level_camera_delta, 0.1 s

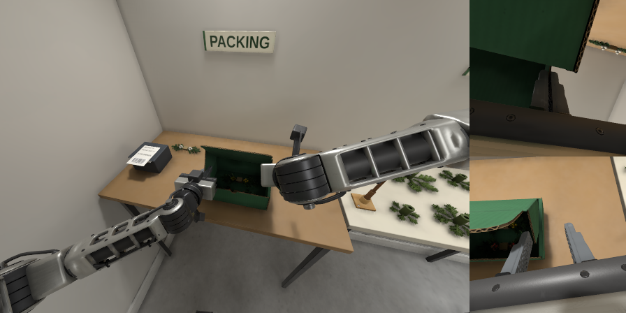R 128 320 292, 16 70 69, 99 -13 -9, 48. L -93 396 373, 19 27 94, -98 2 20, 2. Base. Head 3 42. Camera 499, 0 67 74, 100 0 0

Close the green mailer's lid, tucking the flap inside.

R529468511486477480500 L500500500500500500498 B500500500
